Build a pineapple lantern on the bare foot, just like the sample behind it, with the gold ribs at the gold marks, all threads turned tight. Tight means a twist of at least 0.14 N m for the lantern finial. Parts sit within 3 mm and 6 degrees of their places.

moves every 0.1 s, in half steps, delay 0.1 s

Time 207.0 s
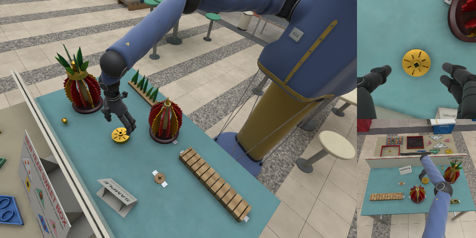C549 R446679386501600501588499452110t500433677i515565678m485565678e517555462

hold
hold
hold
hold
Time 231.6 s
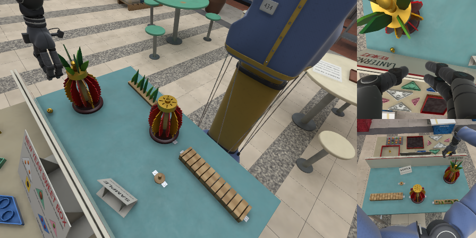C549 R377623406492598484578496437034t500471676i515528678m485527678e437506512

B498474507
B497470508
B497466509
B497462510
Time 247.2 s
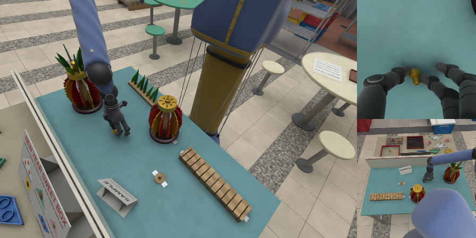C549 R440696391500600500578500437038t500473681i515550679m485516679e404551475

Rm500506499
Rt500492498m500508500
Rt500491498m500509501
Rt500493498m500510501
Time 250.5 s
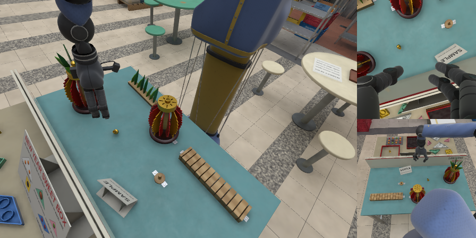C549 R442618360500600500533500406062t500460677i515550678m485538678e412503461

hold
R506498501
hold
hold
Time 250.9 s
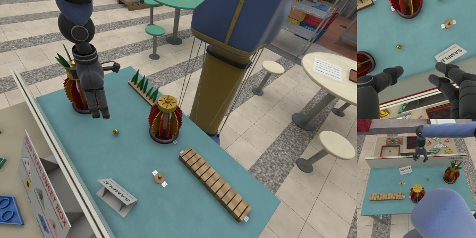C549 R443618360500600500533500406062t500460677i515550678m485538678e412503461

hold
B499501499
B496507495
B493515490
B489524484
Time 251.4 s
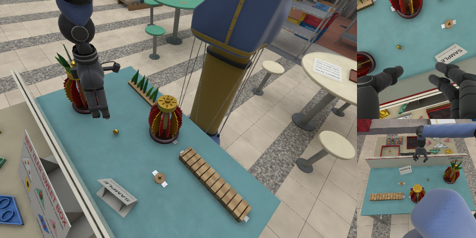C549 R443618361501600500533500405062t500460677i515550678m485538678e413503461

B485532479
B482539474
B479545469
B477550466
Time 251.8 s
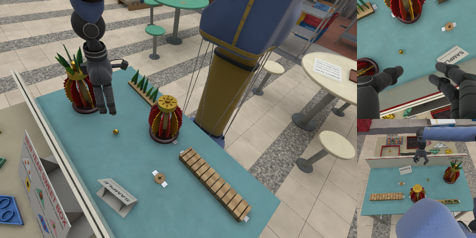C549 R450618368500600500526500403062t500460677i515550678m485538678e429503472

B475556463
B473561460
B471563458
R506496499 B471564457
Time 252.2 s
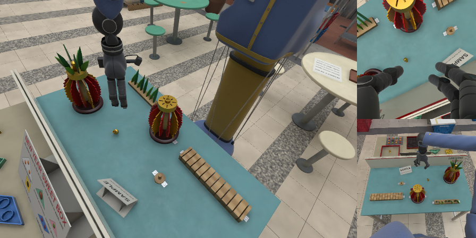C549 R460618378500600500515500401062t500460677i515550678m485538678e452503484

B471566456
B471565457
B472563458
B473560460
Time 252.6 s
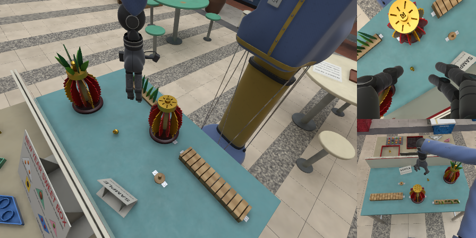C549 R472618387500600500503500400062t500460677i515550678m485538678e472503492

B474556463
B477551466
B480545470
B482538474
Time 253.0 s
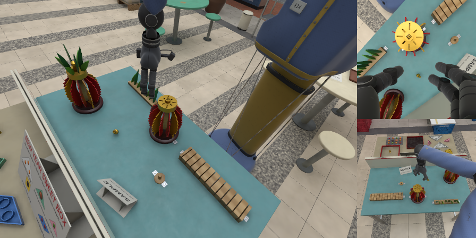C549 R485618394500600500492500400062t500460677i515550678m485538678e496504499

B485531479
B489523485
B493515490
hold
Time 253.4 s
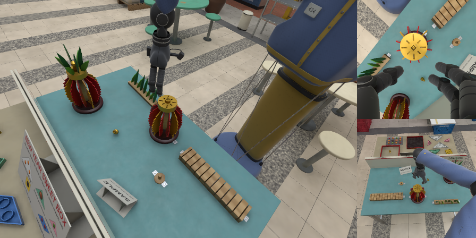C549 R493618398500600500486500401062t500460677i515550678m485538678e512504502

hold
hold
hold
hold
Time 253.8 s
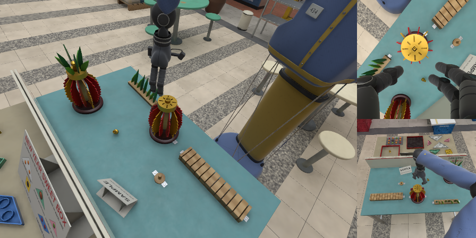C549 R492618399500600499485500401062t500460677i515550678m485538678e512503502

R486522498495514491500t500504500i500497500m500497500e497516510
R462550502486526482500t500506500i500488500m500495500e491550523
R443570506480534478500m500495500e488580539
R437576505476540477500t500506500i500488500m500495500e491590547
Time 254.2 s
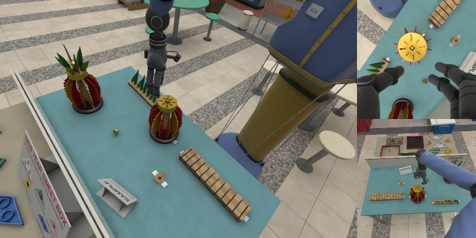C549 R489623399506600495476497403056t500463677i515547679m485536678e511507504

R437580507474542479500t500505500i500487500m500495500e494598556
R441578505474542481500t500502500i500499500m500499500e496606556
R441574505472544483500t500507498i500496499m500495499e501606561
R443578504470546485500t500501500i500495500m500498500e507606563
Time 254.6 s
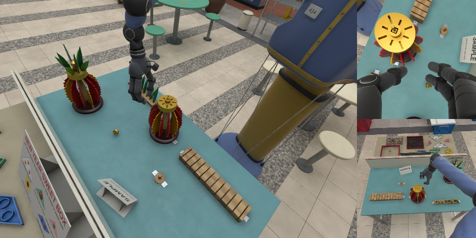C549 R476640399518595475448488416041t500469677i515533679m485531678e510526514

R441578505469546487500t500505499i500494499m500497499
R441578505467546488500t500507498i500491498m500494499
R443582506467548490500t500498500i500498500m500500501
R443580506467548492500t500496501m500501501
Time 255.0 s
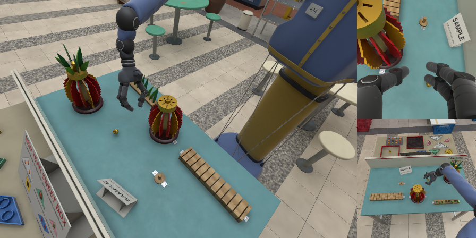C549 R461659400515584448420480444029t500476675i515527677m485526677e514553530

R443578506466550494500i500502501e538614557
R445578506466550496500e543614551
R445576506466550498500e548616542
R451574505468546500500e547612525
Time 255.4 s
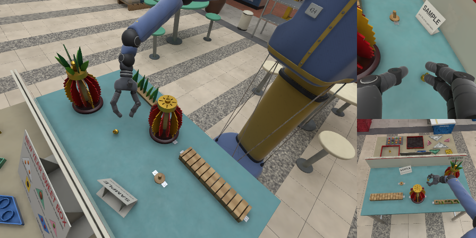C549 R450673400501572430406476475036t500470677i515528678m485528678e519569537

R467570504478534502500
R486558502488518503500
R496532500
R502512500
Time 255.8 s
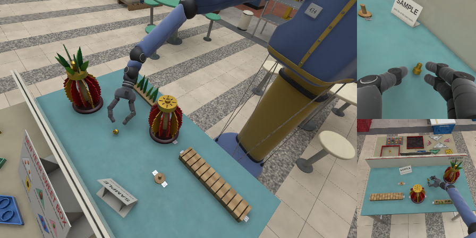C549 R442689401484560422403475501036t500470677i515528678m485528678e527588540

R502498500500502502500
hold
hold
Ri500509500
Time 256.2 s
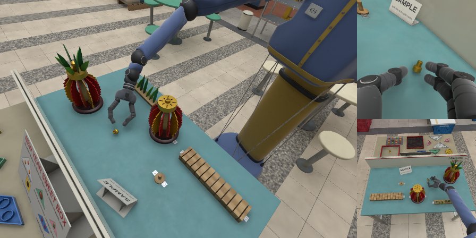C549 R442690401483560422403474502036t500470677i515528678m485528678e527588540

Ri500514502
Ri500514502
Ri500514501
Ri500515501
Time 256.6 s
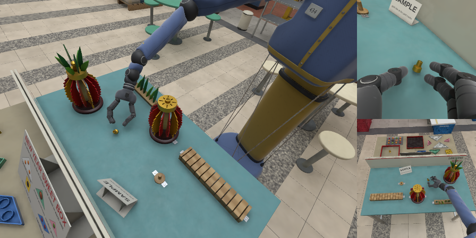C549 R442690401483560422403474502042t500470677i515541680m485528678e527588540

Ri500515500
Ri500515500
Ri500515499
Ri500515498
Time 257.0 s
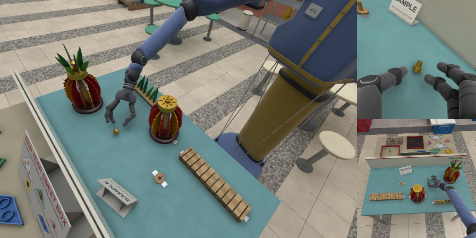C549 R442690401483560422403474502050t500470677i515557680m485528678e527588540

Ri500513499
Ri500509499
Ri500507500
R502498498i500506500
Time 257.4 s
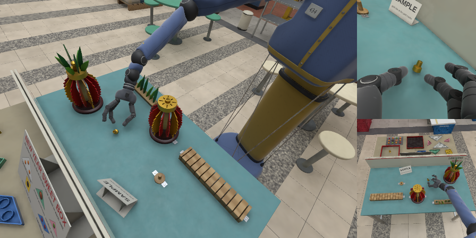C549 R442690401483560422403474502058t500470677i515573679m485528678e527588540

R497506490i500506500
R494516481i500506499
R492520477i500506499
R492520477
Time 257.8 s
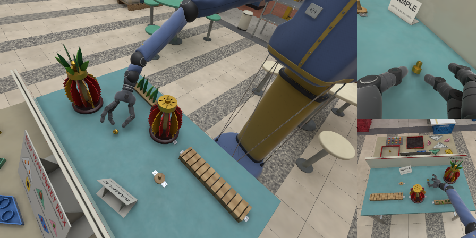C549 R441692399483560422403474502062t500470677i515580679m485528678e527589537

R496514481
R500508484
R500506486
R500506486
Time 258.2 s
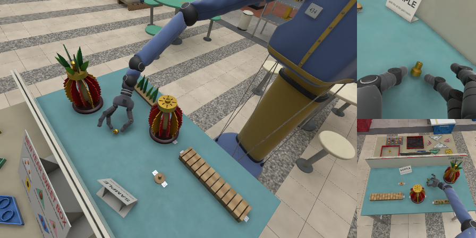C549 R439696395483560422403474502064t500470677i515584678m485528678e527592529

R500508486
R500506486
R501502490
hold
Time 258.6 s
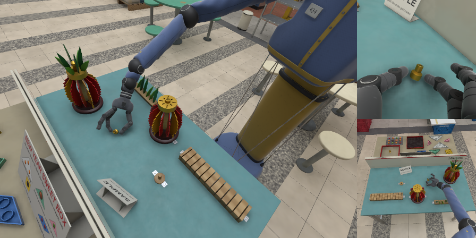C549 R439698392483560422403474502063t500471676i515584678m485528678e527593526

hold
Rm500492500
Rt500510501
Rt500509501m500491500
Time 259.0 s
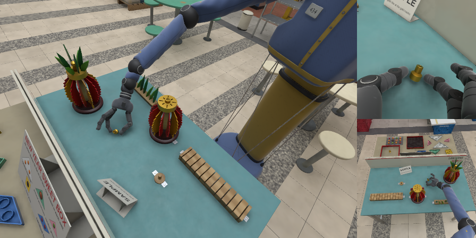C549 R439698392483560422403475502059t500472677i515584678m485524678e527593526

Rm500490499
Rt500504500m500490498
Rm500489497
hold
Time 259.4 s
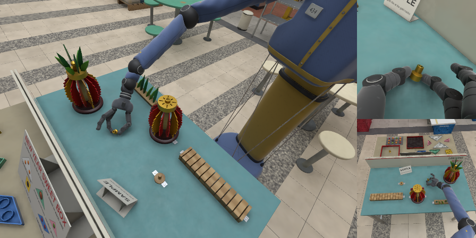C549 R439698392483560422403474502052t500478678i515584678m485520679e527593526

Rm500491497
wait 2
R504480500e494490499
R504460500e489478509
R502444500502496500500
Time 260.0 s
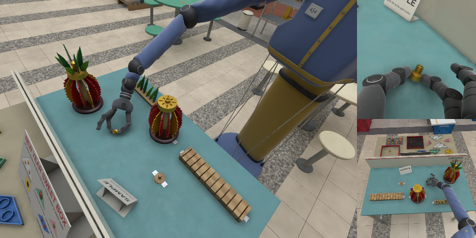C549 R439696392483560422403474502052t500477678i515584678m485520679e526591528

R508442501502488500500
R520438502508466503500
R533442508516442504500
R538438506518428504500
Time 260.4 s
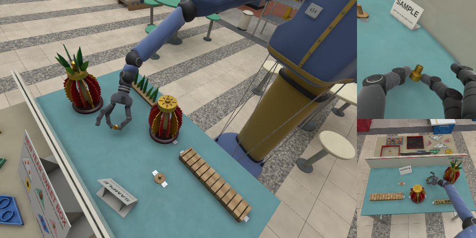C549 R442685392494563422405473485053t500477678i515584678m485520679e520579526

R541440509520422504500e454384372
R543438509519422506500e460382353
R541434509519422508500e478384339
R545434509519422510500
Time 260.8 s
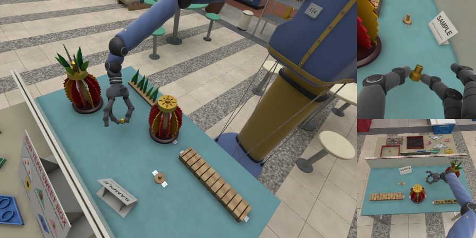C549 R451673394530572437429473435053t500477678i515584678m485519679e512555503

R544432507517422514500
R545432507516422516500
R545434509514422518500
R545438509510426517500
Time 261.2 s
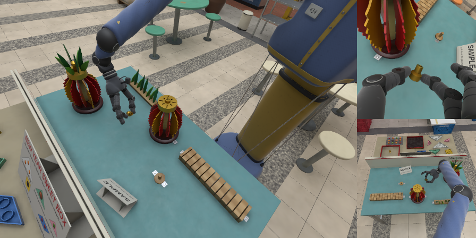C549 R459662396547581463470475408053t500477678i515584678m485519679e512538484

R545442509508430515500e530428391
R545442509508430517500e531436401
R549440508504426519500e529434423
R551438508502426520500e526432447
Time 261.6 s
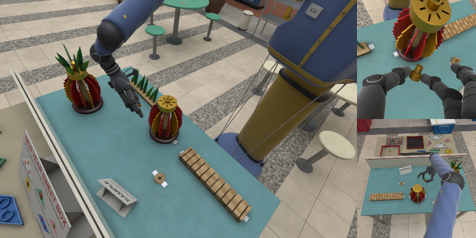C549 R469648399545589495529480407053t500477678i515584678m485519679e517513465

R553438510500424520500e519434472
R553438510496424518500e512438497
R553438512494426517500e504446521
R553438512492426517500e498454540
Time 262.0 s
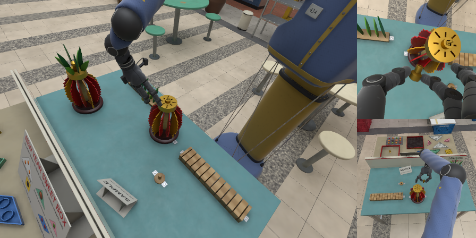C549 R479636401529595513576485436053t500477678i515584678m485519679e519497469

R553438510490426515500e496458554
R553436510487426513500e495462566
R551436510485428510500e498458570
R551438512483430508500
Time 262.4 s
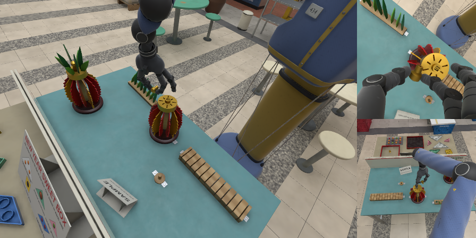C549 R488626403512598515598492480053t500477678i515584678m485519679e518489481

R551440512481430506500e501462581
R549444512475434503500e494486606
R541454511468440500500
R529476509460456498500
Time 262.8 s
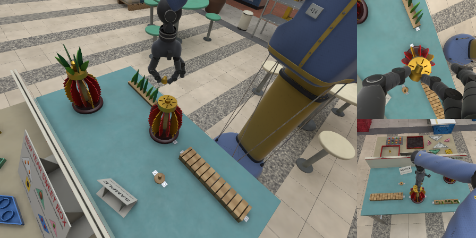C549 R498614406500600504595499531053t500477678i515584678m485519679e518480500

R516500504453480493500
R506514499449494488500
R502522498447500488500
R502524496443502488500e508606648
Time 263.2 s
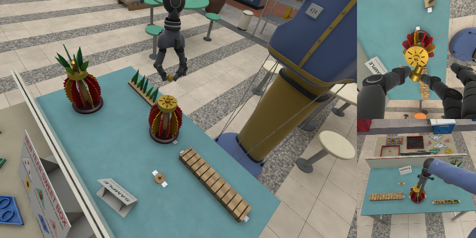C549 R502612406505596473586510550053t500477678i515584678m485519679e517489529

R504526496441502487500
R504524496439502489500
R500526498439502489500
R500528498441500489500
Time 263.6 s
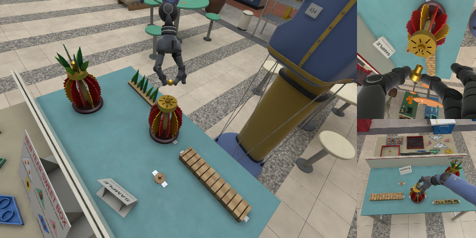C549 R502618404512574434588523542053t500477678i515584678m485519679e521517563

R500528498443500490500e528614570
R498526498447502488500e525604549
R500524498453502489500
R500522498458502493500
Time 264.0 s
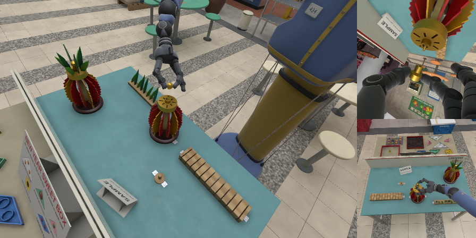C549 R502623403516544412590531532053t500477678i515584678m485519679e526537573

R502518498464502494500
R502516500468502494500
R502514498471502493500
R500516498474500495500
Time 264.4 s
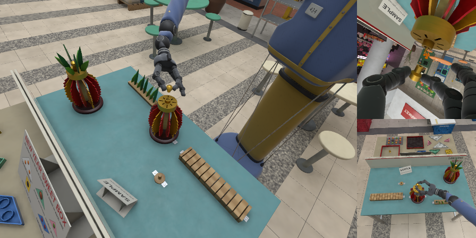C549 R502626403517524404591534525053t500477678i515584678m485519679e528548574

R502514498478500498500
R502512498478500496500
R504510498481502494500
R502508498483502494500
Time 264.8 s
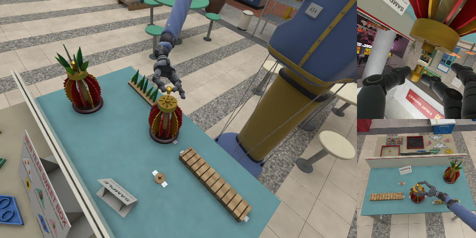C549 R502629402518505402592535519053t500477678i515584678m485519679e530562572

R502504496486500496500
R502502496492500499500
hold
R504498500
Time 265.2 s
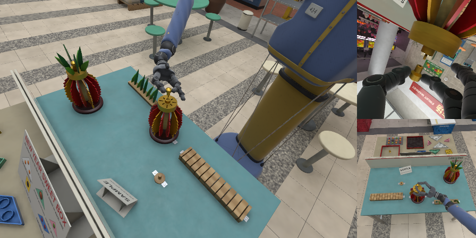C549 R502630402518498402593535516053t500477678i515584678m485519679e530567571

hold
hold
hold
R502502498
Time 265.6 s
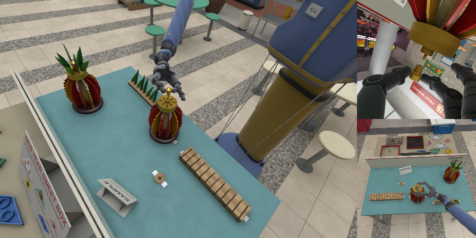C549 R502630402517497402593535515053t500477678i515584678m485519679e530567571

R504506498502500500500
R504508498502500502500e495496493
R502506498502500502500e495496493
R502506498
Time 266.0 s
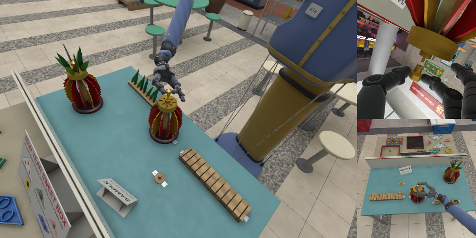C549 R502632402517499402592535516053t500477678i515584678m485519679e530566570

R504506500
R504504500
R504504500
R502504498
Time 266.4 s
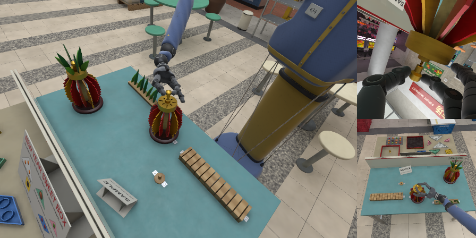C549 R502634402517499402592535516053t500477678i515584678m485519679e530567569

R502504498
R504504498
R504504498
R502502498
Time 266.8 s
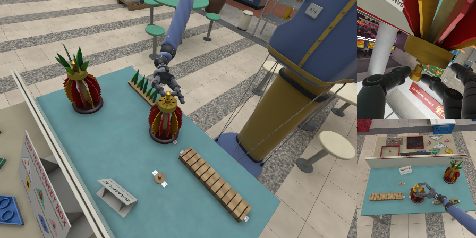C549 R502636402518499402592535516053t500477678i515584678m485519679e530568569

R502500498
hold
hold
hold
Rt500490499m500507499
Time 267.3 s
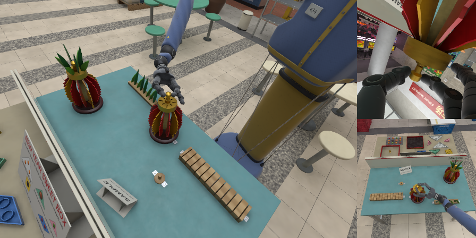C549 R502636402518499402592535516053t500477678i515584678m485519679e530568569

Rt500493498m500506499
Rt500494497
R502498500t500492499m500508500
Rt500495500
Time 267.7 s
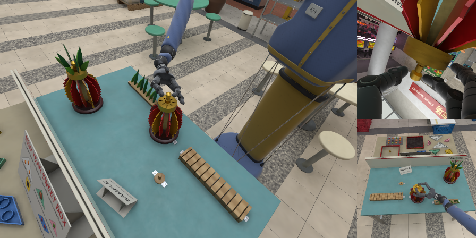C549 R502636402518499402592535516062t500470676i515584678m485525678e530568569

Rt500498501
hold
Rt500502500
hold
Rt500501500
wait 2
R501496506t500502500i500491500m500498500
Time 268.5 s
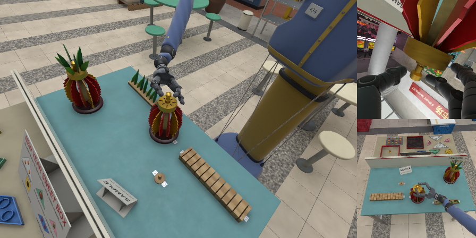C549 R502636402518499402592535516068t500468677i515584678m485531678e530568569

R500496514i500488500
R499498526t500502500i500488500
R498498534i500489500
R496498540i500488500
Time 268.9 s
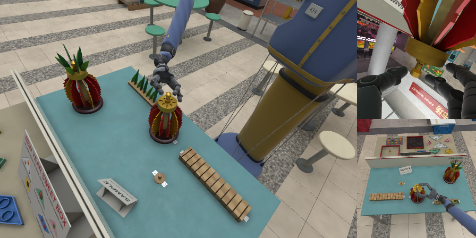C549 R501636408517499402592535516058t500470677i515571678m485529678e531567573

R496494540504500500500i500488500
R498482522522504500500i500488500e509454541
R504466500542508501500i500488500e507430545
R509460493554508500500i500488500e506428539
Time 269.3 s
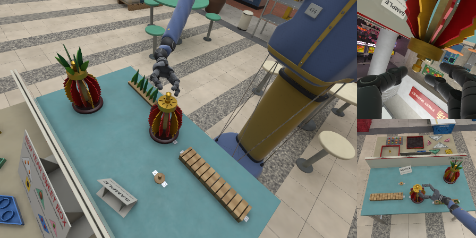C549 R500634413515509402593533517051t500470677i515558678m485529678e533563578

R509460493556508500500i500488500e498428522
R507460491556508500500i500488500
R505462491558508500500i500488500
R505462489558506500500i500488500
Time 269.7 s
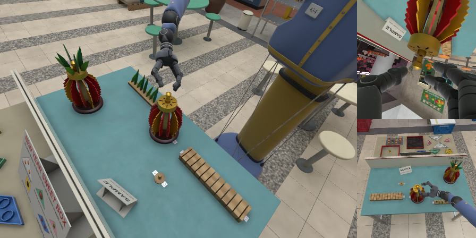C549 R501628411508545411594525522044t500470677i515544678m485529678e533548583

R503462488556506500500i500488500
R506462487556508500500t500502500i500499500m500499500
R506462487558510500500t500506498i500499499m500495499e448404392
R506462485558510500500t500501500i500499500m500501500e448396371
